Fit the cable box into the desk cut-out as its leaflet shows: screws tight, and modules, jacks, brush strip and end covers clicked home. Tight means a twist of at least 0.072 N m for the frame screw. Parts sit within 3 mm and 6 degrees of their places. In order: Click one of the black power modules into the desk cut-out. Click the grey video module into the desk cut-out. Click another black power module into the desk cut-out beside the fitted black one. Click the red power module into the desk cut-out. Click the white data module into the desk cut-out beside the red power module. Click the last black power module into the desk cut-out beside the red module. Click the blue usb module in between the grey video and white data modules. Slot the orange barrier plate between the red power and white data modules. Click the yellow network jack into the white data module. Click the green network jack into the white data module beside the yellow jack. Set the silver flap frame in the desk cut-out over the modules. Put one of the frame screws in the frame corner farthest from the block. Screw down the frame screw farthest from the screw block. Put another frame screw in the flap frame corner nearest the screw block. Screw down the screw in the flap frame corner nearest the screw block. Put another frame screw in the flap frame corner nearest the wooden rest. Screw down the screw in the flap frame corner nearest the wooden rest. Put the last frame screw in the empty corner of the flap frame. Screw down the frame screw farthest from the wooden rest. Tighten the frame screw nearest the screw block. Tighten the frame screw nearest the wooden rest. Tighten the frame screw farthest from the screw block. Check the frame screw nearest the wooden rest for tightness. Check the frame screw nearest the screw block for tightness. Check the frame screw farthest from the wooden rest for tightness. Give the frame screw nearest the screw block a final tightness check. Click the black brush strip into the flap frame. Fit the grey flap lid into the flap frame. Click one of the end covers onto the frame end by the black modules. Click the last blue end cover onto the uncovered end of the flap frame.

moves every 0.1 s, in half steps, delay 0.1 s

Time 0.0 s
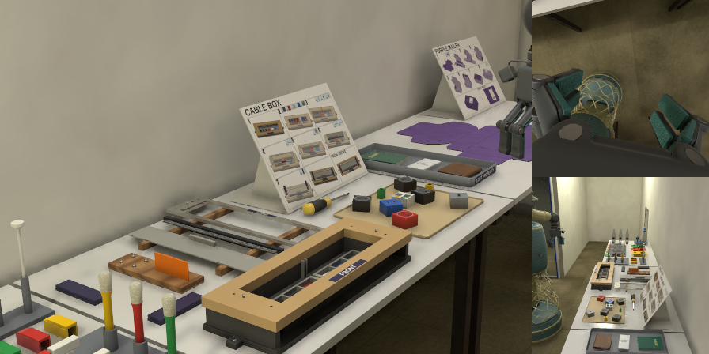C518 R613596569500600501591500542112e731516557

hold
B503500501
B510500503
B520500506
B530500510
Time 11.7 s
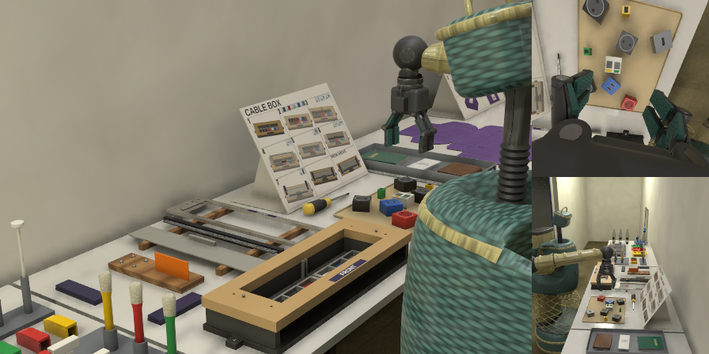C518 R587636725500600499568500426082e693593669

R518562588502522499493
R515560587502520499500
R515558587503520501493
R516556585503520501500
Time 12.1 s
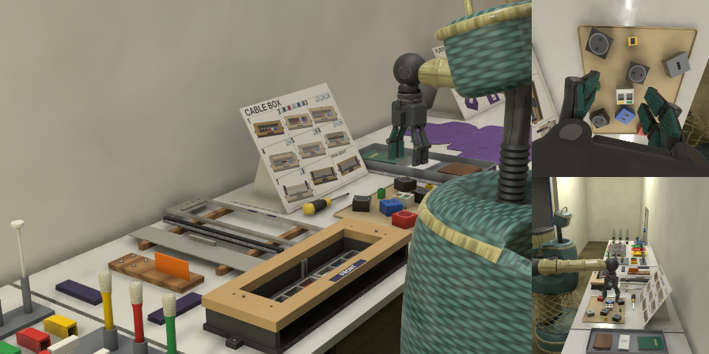C518 R591650744500600499555499416066e687596673

R514552579503518501496
R511544566503516498500
R509534551503512498500
R505520535503508501500
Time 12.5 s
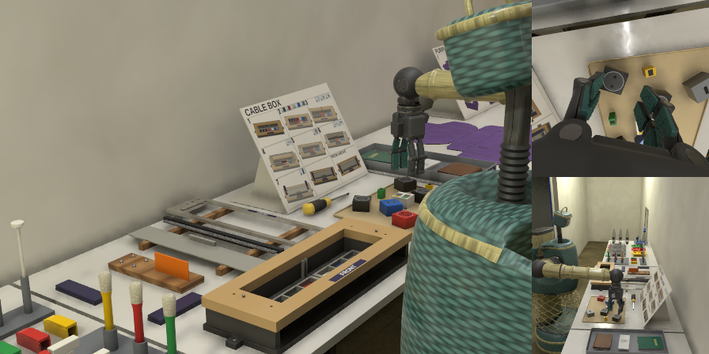C518 R593659758500600499545499411062e682598676

R503512519
R501504509503502501500
hold
hold
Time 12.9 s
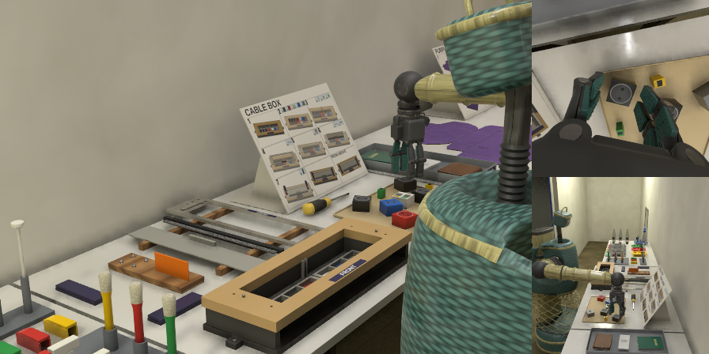C518 R594662762500600500542500409062e680599678

hold
hold
hold
hold
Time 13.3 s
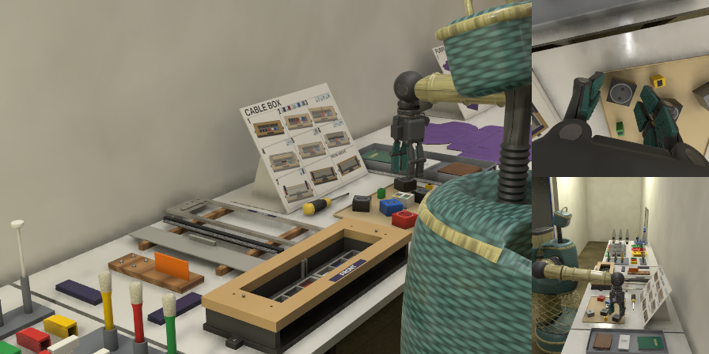C518 R594662762500600501542501409062e680599678

R497496499
hold
hold
hold
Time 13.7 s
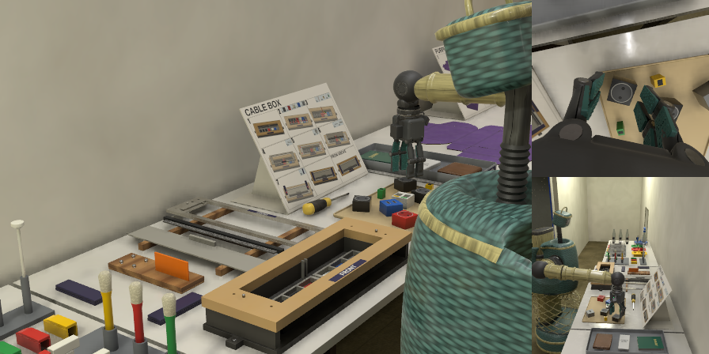C518 R594662762500600501542501409062e680599678

R498510494499500498500
R496520490
R496526493
R498528497
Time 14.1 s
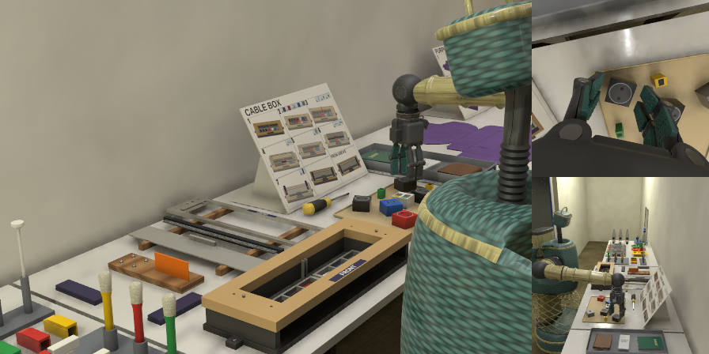C518 R593665761501600500542500409062e680600678

R500520500498500501500
R502508499
hold
R499498498
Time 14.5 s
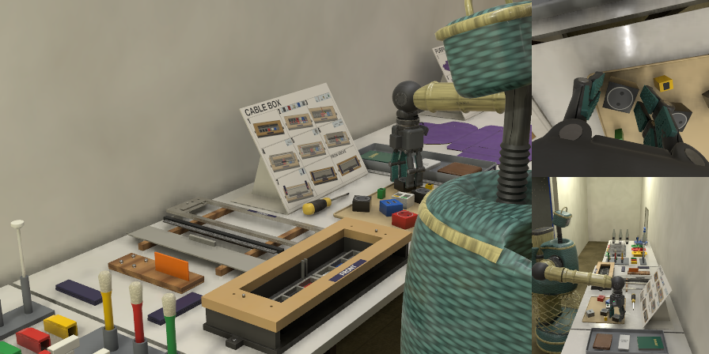C518 R594669761500600499542499409062e680601679

R497498499500500500460
R499498498500500500460
R499498498502500499460
R500500500502500499460
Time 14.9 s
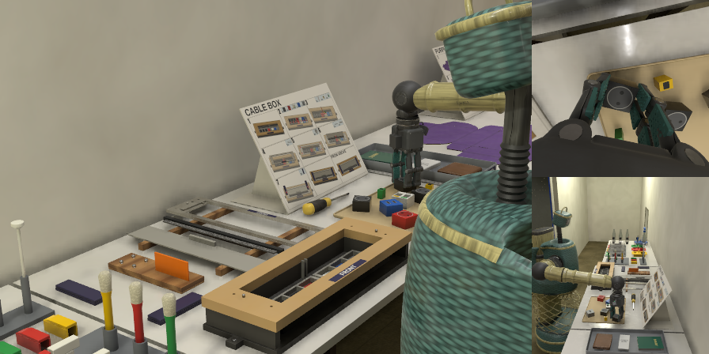C518 R593669761500600500542500409044e680601679

R500500500500498500490
R500500500500500500490
R499500498500500500490
hold
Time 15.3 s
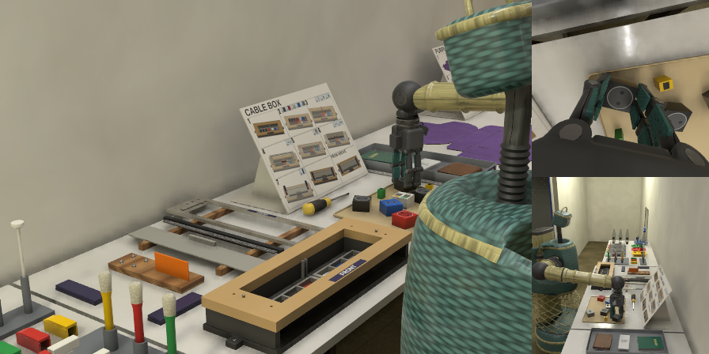C518 R593669761500600499543499410044e680601679

hold
hold
hold
R499474498
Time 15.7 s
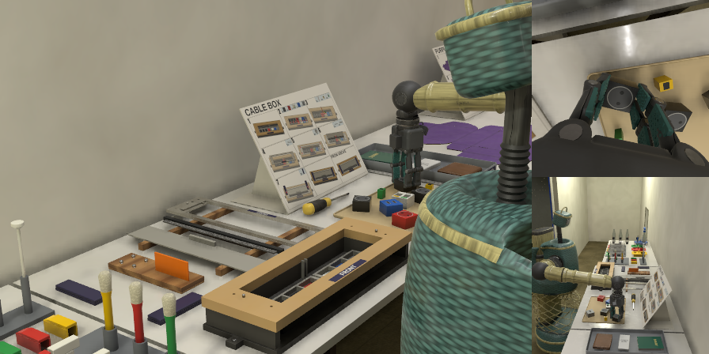C518 R593669761500600500543499410044e680601679

R497448495
R489428479
R478428462500498500500
R466444439500494500500
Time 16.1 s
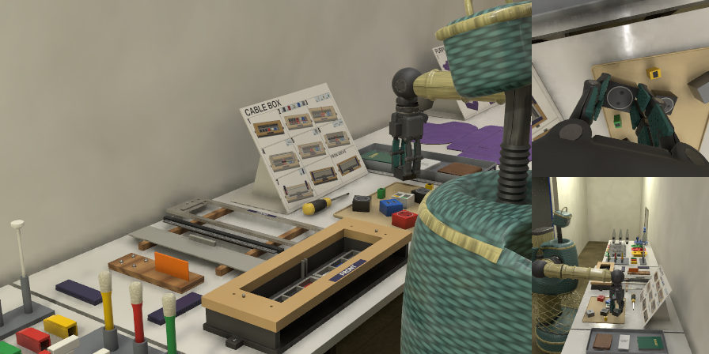C518 R591655757500600500544500410044e681597676

R456468419499494498500
R451484408499494498500
R449492404498492501500e510496494
R450496402498492501500
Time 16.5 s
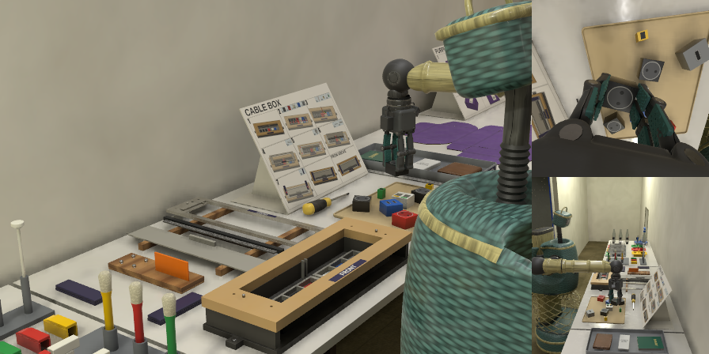C518 R581651738501600500548500412044e683594674

R449498404498494501500
R448496403498494501500
R448496403498492501500
R449498404498492501500
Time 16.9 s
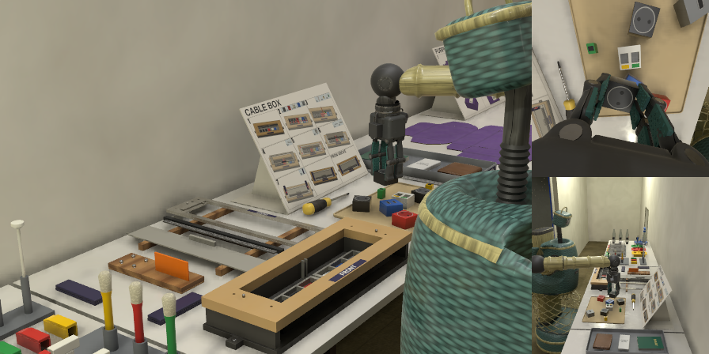C518 R570650716500600501553500415044e683590673

R448498403497492499500
R448496403497492499500
R448496403498494501500
R448496403498494501500
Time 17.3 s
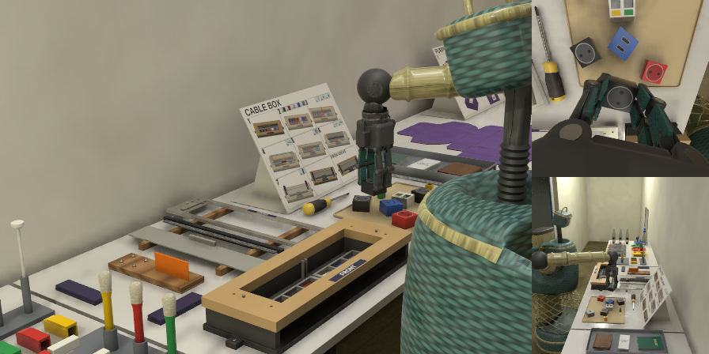C518 R560649695501600500557500418044e677585673

R448496403498492501500
R446496404498492501500e457474503
R448498403498494501500e453474504
R449498404498494501500e449470501
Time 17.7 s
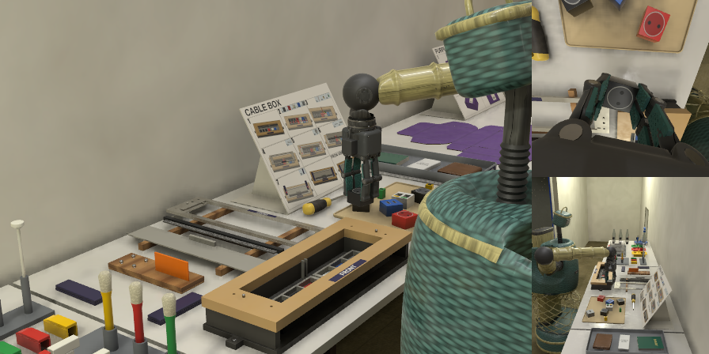C518 R550648676500600500561500421044e671580673

R449498404498492501500e442468499
R446496404498492501500e437466497
R446498404498492501500e433466495
R448498403498492501500e429466493
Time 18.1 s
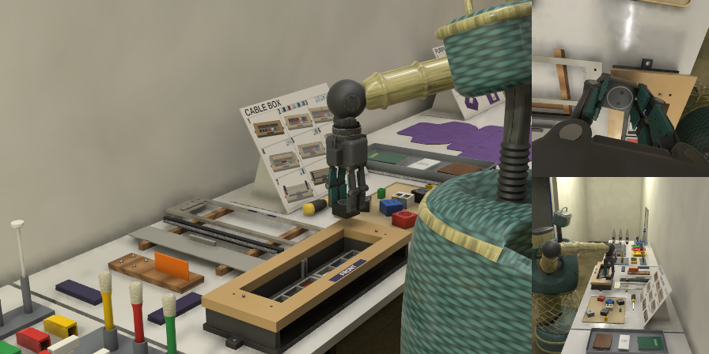C518 R537648653500600500566500425044e654570672

R449496404498494501500
R447496405498494501500
R448498403497492499500
R446498404497492499500
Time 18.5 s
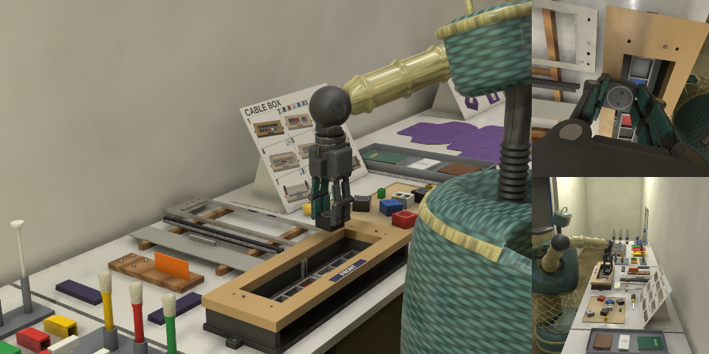C518 R528647634500600500570500428044e642564669

R446496404498494501500
R449496404498494501500
R449498404498492501500
R446498404498492501500
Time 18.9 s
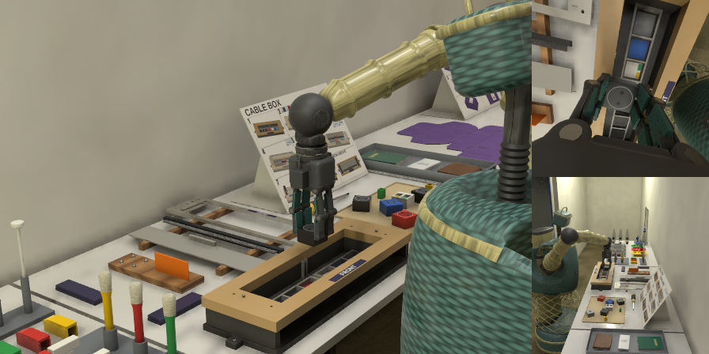C518 R517646613501600500573499432044e623556664

R446498404498494501500
R446496404498494501500
R449496407498492501500
R454498416498494501500
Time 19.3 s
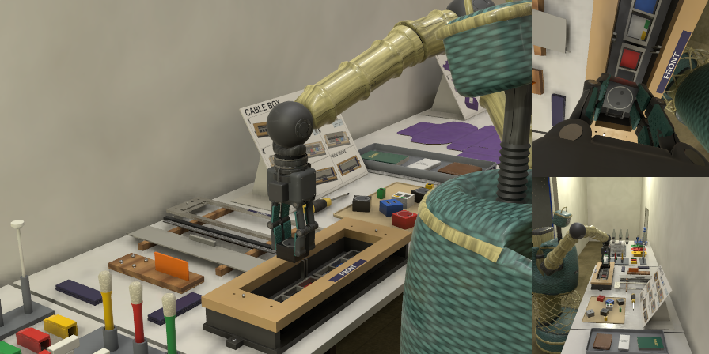C518 R506646592501600500577499436044e604551655

R460498426498494501500
R470504445
R479510463498498501500
R488516481
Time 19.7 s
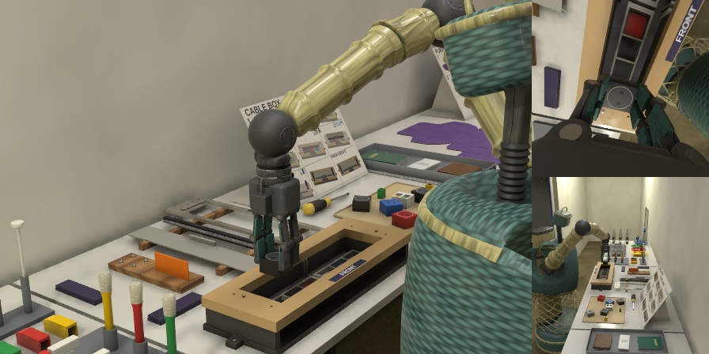C518 R498647577501600500579499439044e588549646

R495518492
hold
hold
R500500500
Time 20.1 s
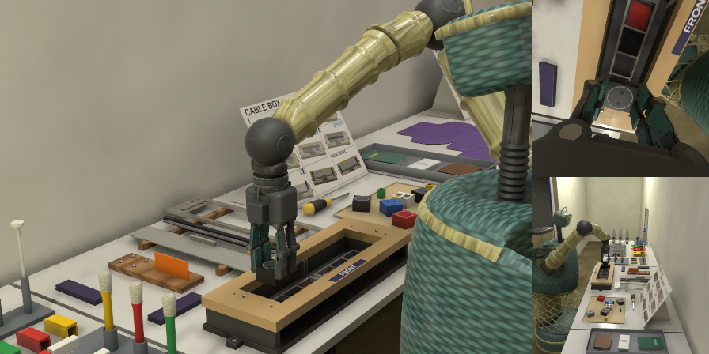C518 R498649576500600499579499439044e586549646

hold
hold
hold
hold
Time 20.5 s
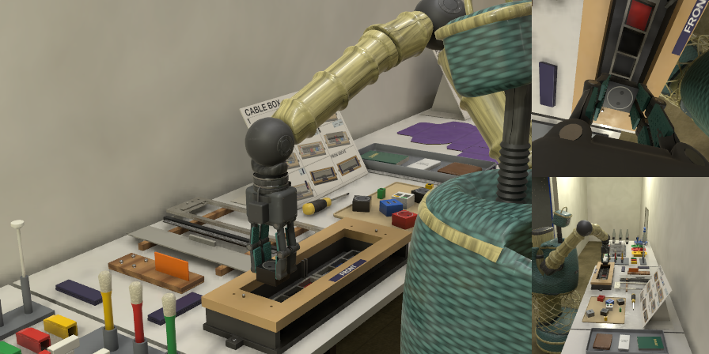C518 R498649576500600499579499439044e586549646

hold
R500502500
hold
hold
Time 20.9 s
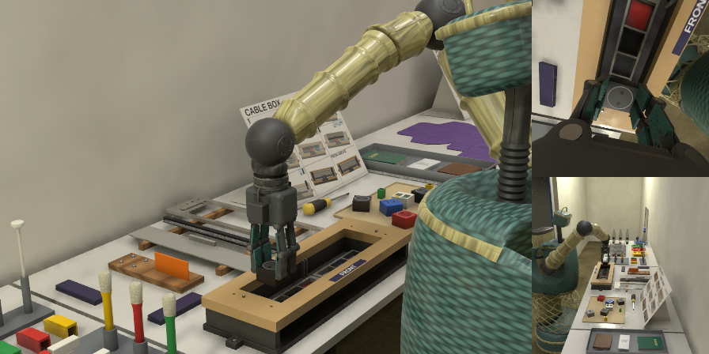C518 R498649576500600499579499439044e586549646

hold
R492514491
R487532482
R489548486
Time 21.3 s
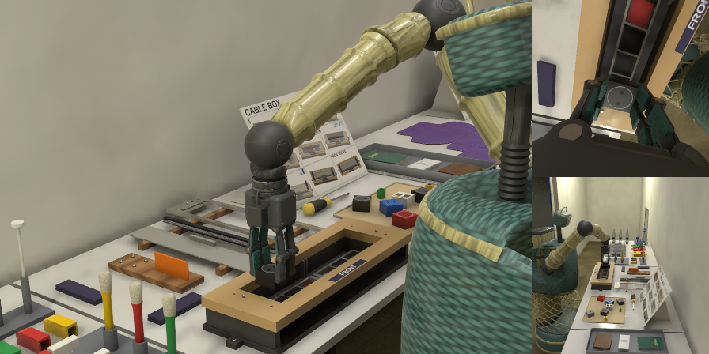C518 R496653574501600499579499439044e582550645

R496550493501500502500e475508490
R500540500e484504493
R500524500e490504499
R500512500e496502500
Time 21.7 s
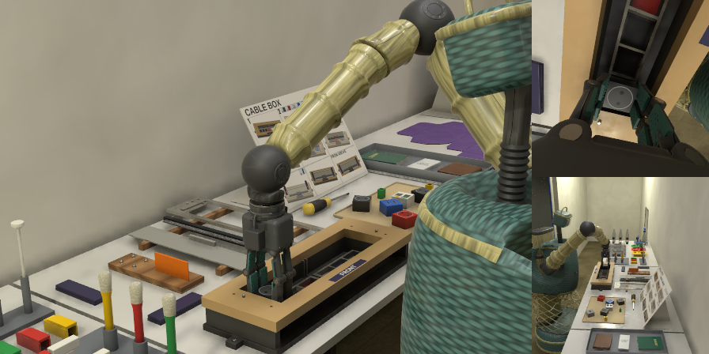C518 R496661573500600500579500439044e579552644

hold
hold
hold
hold
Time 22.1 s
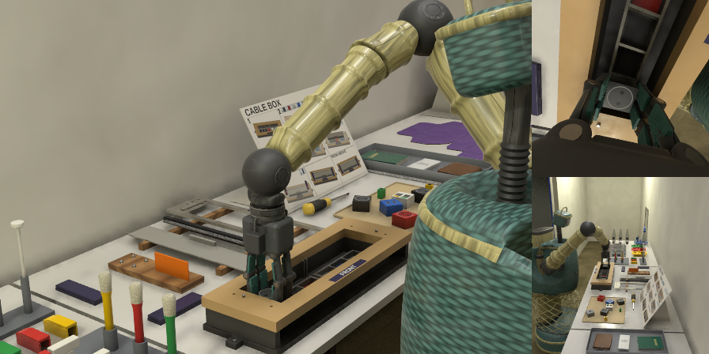C518 R496662573500600500579500439044e578552644

R498504497
R497508495
R498512497
R501512497
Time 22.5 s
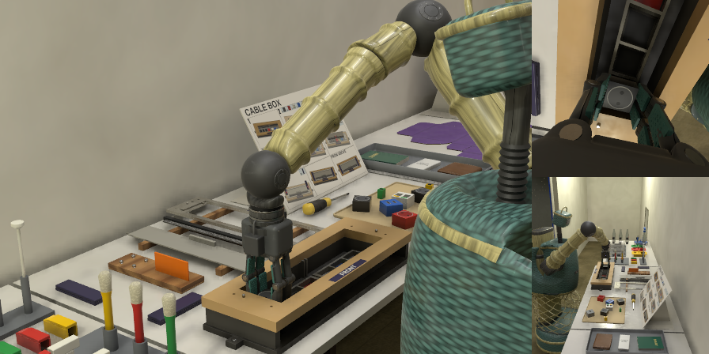C518 R495664573500600500579500439044e577552643

R502512499
R500510500
R500512500
R500516500
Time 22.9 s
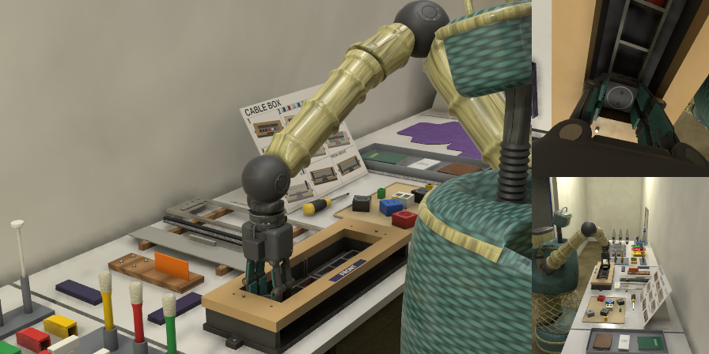C518 R495665573500600500579500439044e576553643

R500518500
R500522500
R500528500
R500532500
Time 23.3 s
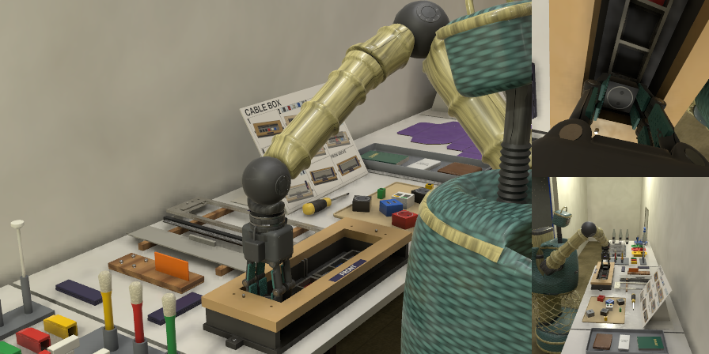C518 R495666573499600500579500439044e575553643

R500534500
R502534499
hold
R502532499
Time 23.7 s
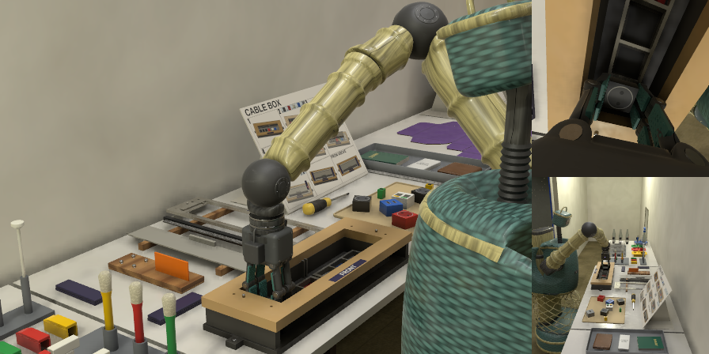C518 R495667573500600500579500439044e575554644

R502518499
R502502499
R502498499
hold
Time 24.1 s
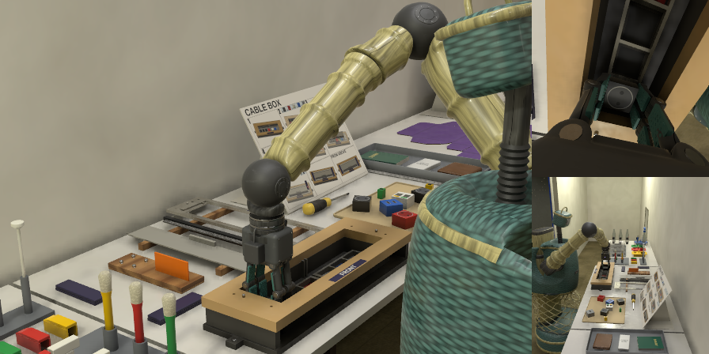C518 R495667573500600500579500439044e575554644

hold
R501498497500500500512
R501496497
hold
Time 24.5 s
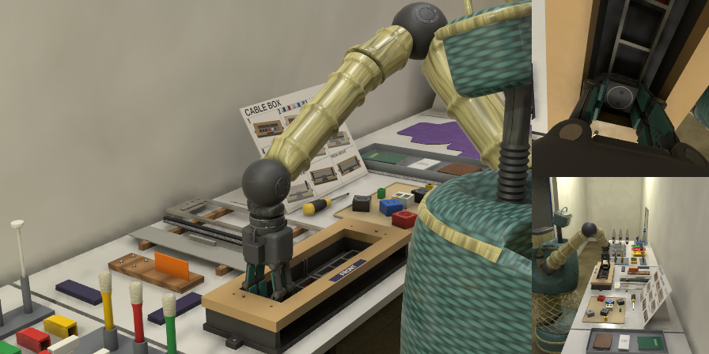C518 R495667572500600500579500439052e575554644

hold
hold
hold
hold
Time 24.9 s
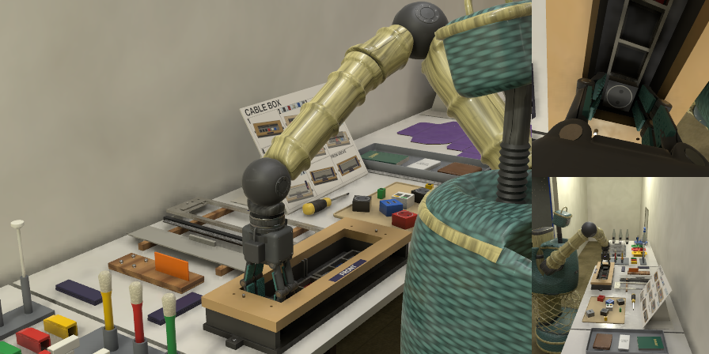C518 R495666572500600500579500439056e575553644

R500478500
R501452502
R508434509502498499500e538480500
R514430519e549480507
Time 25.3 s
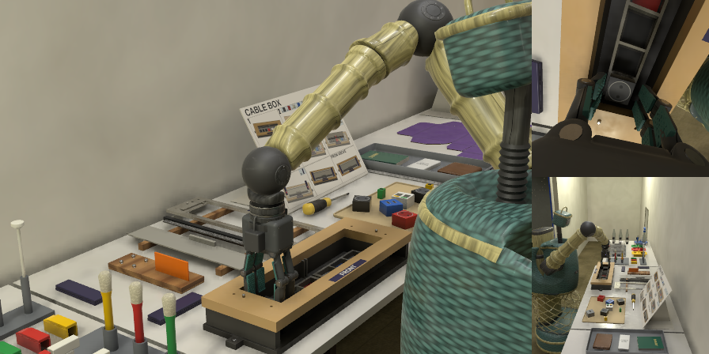C518 R496657573500600500580500440056e580551644

R532448539499496498500e564492526
R549474559499494498500
R562492572500494500500
R567500576500492500500
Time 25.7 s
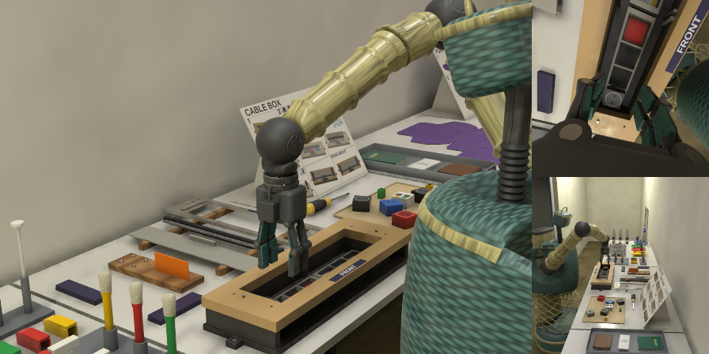C518 R506650585500600500582500443056e597551652

R568502578500492500500
R567504580500492500500
R569504579501492497500
R569506579501494497500
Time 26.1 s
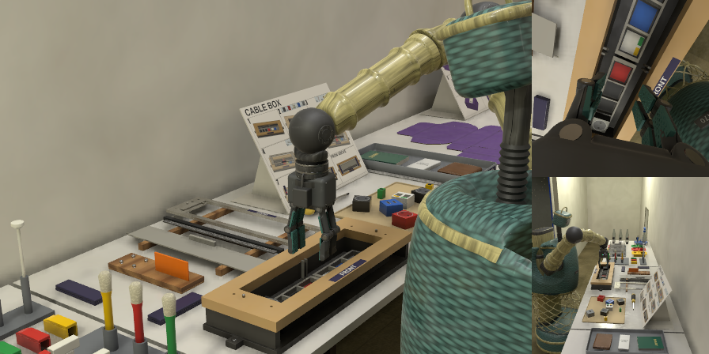C518 R519650601499600499585500447056e614556661

R567506580502494499500
R567504580502492499500
R569504579501492497500
R567504580502492499500
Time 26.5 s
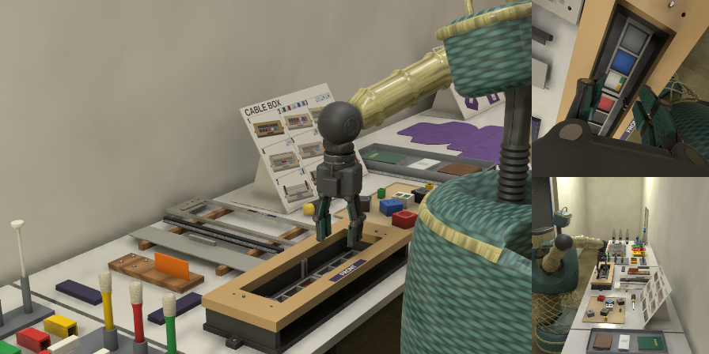C518 R536651621500600499588500453056e642567671

R566504579502492499500
R566504579502492499503
R566504579502492499503
R567504580500492500500
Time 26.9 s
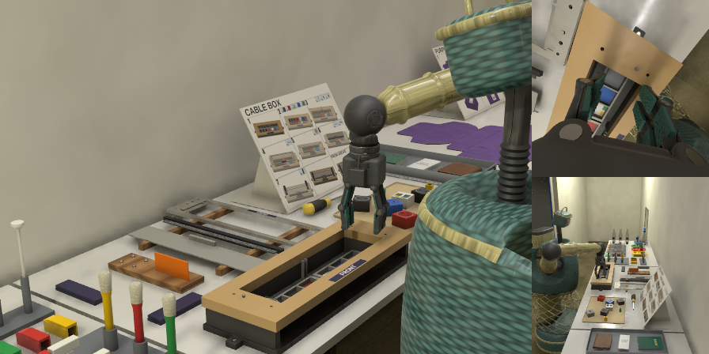C518 R549652637499600500591500457059e659575673

R567504580501492497500
R567504580501492497500
R567502580502494499500
R567502580502494499500
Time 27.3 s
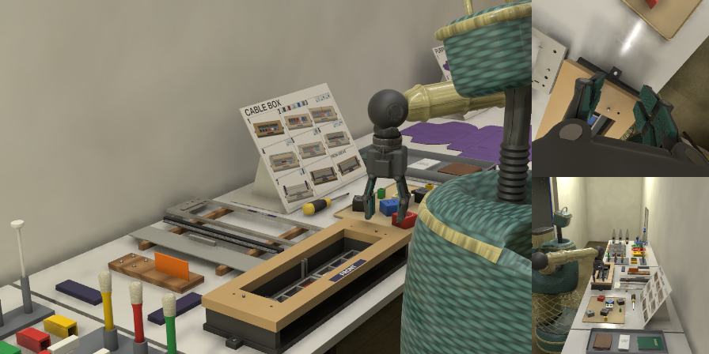C518 R564653655500600499593500463059e680587673

R567502580502492499500
R566504582502492499500
R567504580502492499500
R567504580502492499500
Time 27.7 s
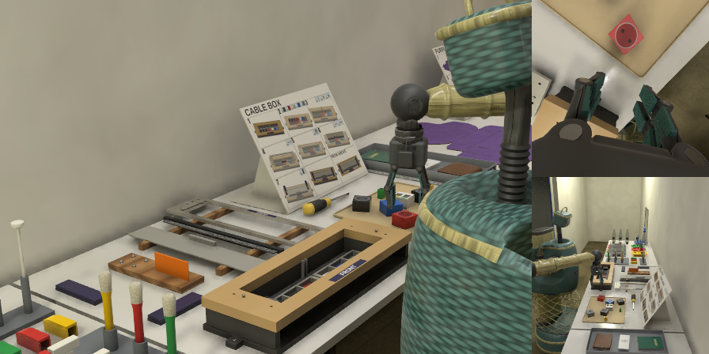C518 R581654675499600499595500469059e701603668

R566502582502492499500
R566502582502492499500
R567502580502494499500
R568502582502494499500
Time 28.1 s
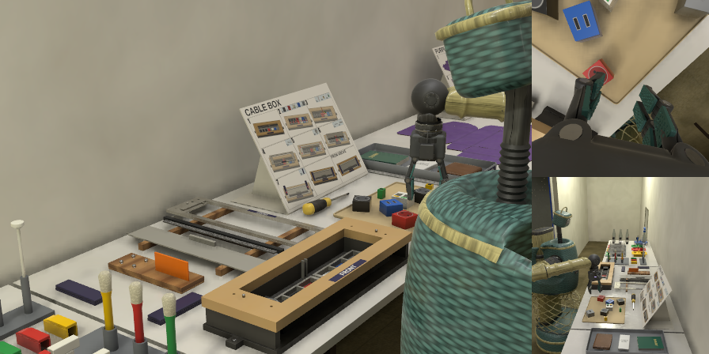C518 R593654691499600499597501474059e709610664

R567502583502492499500
R566502582503492498500
R565502580503492498500
R562502576501494497500
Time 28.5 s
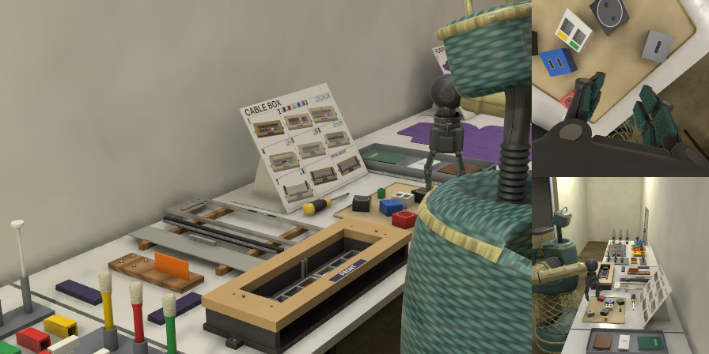C518 R608655709499600499598501480059e716618660

R553504566501494497500
R543508553
R531516537502496499500
R519526523
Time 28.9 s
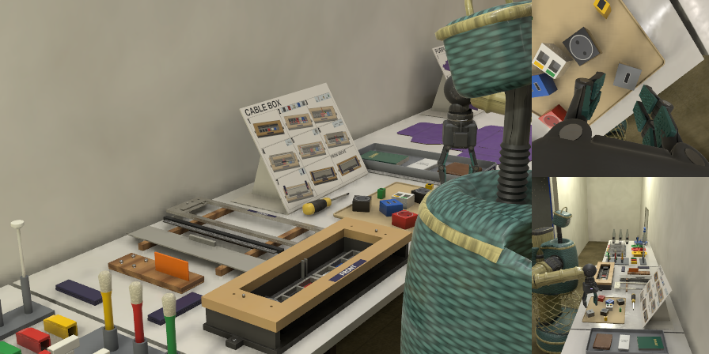C518 R620657723500600499599500484059e719623659

R507526512
R502520503
hold
R499502498
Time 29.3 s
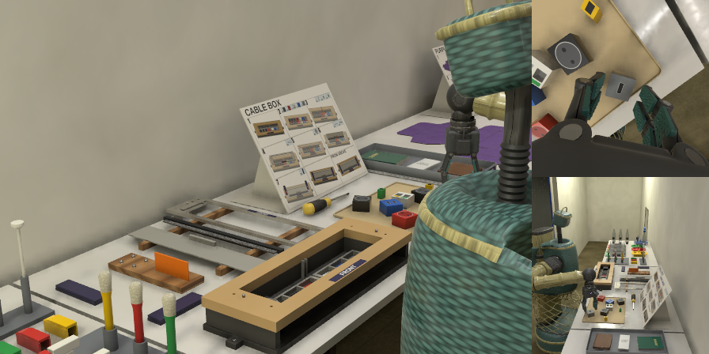C518 R622662725500600499599500485059e720624658

R497498499
hold
hold
hold
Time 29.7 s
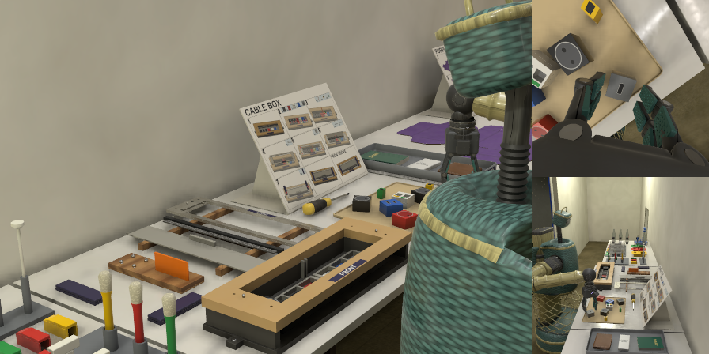C518 R621662725500600499599500485059e720624658

hold
hold
R499498498
hold
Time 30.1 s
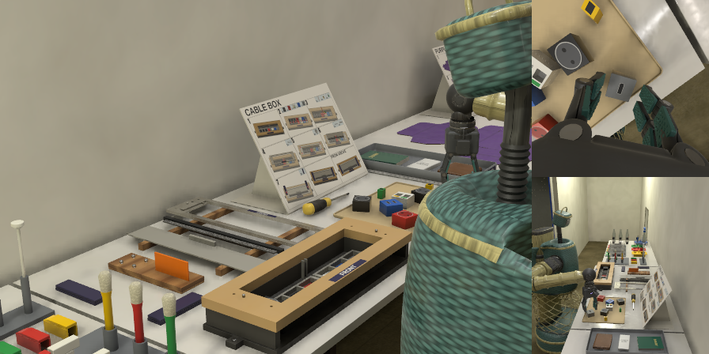C518 R621662725500600499599500485059e720624658

hold
R499508498
R498520497500502500500
R498528497
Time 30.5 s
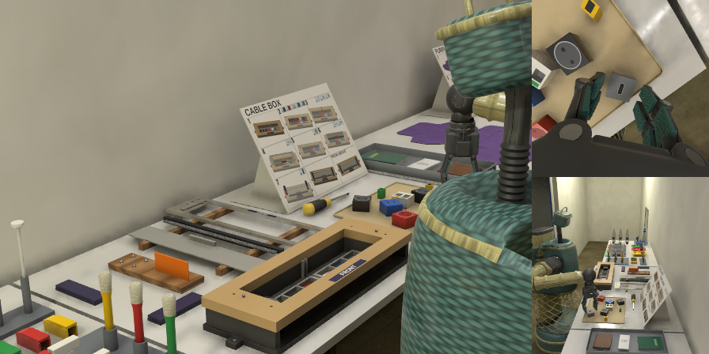C518 R621664724500600499599500484059e720625658

R499528498
R500520500
hold
R499502498
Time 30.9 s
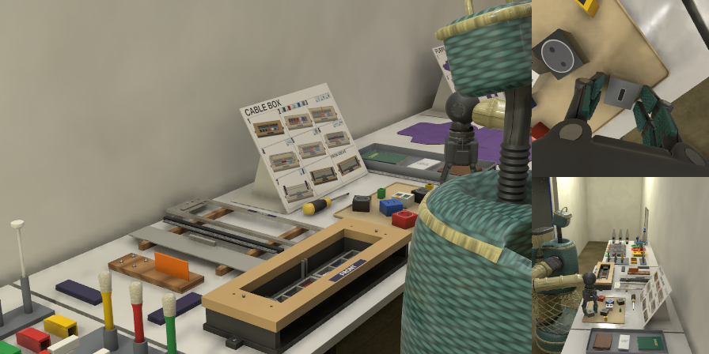C518 R621669725500600499599500484059e720626658

R499500498502500499460
R499500498502500499460
R499498498500500500460
R500498500500500500490
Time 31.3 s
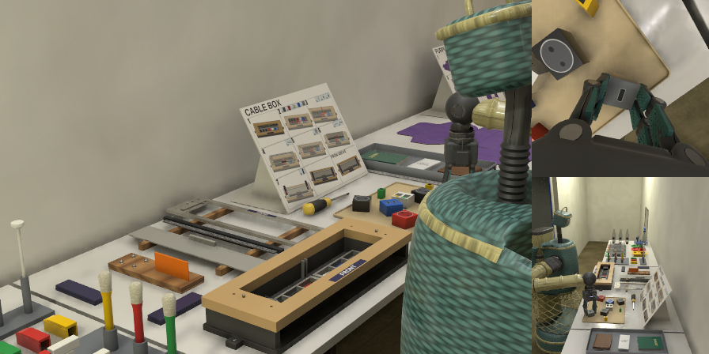C518 R621669724500600500599500484044e720626658

R500498500500500500490
R499498498500500500490
hold
hold
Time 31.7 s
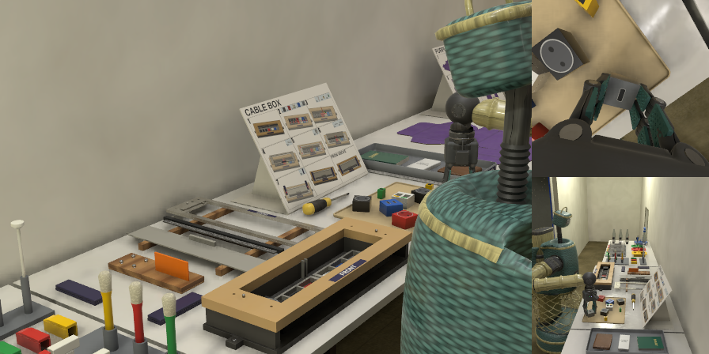C518 R621669724500600500599500484044e720626658

hold
hold
R499476498
R497452495
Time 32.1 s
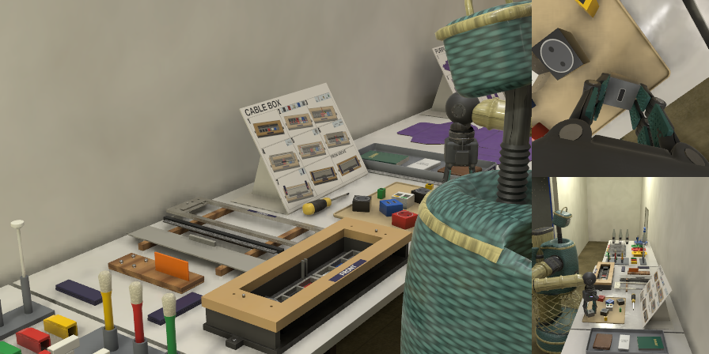C518 R621668724500600500599500484044e720626658

R484438482500504500500
R470436467500506500500e490482506
R450452447500508500500e486484511
R436476429500510500500e483476511
